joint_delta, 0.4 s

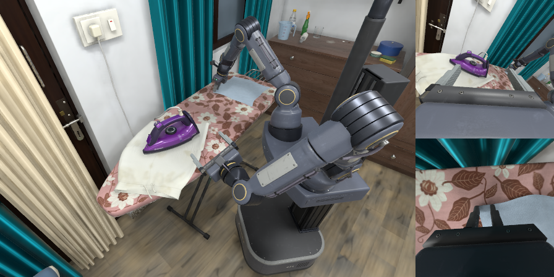R joints 29 35 -48 93 46 33 -55, 315 -648 872, 23 -21 -95, -68 -73 0, 24. L joints 14 25 -1 115 81 68 60, 475 100 1089, 36 -93 -7, -84 -36 41, 110. Torso joints 524. Camera 552 637 1615, -10 -73 -67, -99 14 0

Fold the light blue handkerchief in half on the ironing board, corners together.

R514510516501512488488500
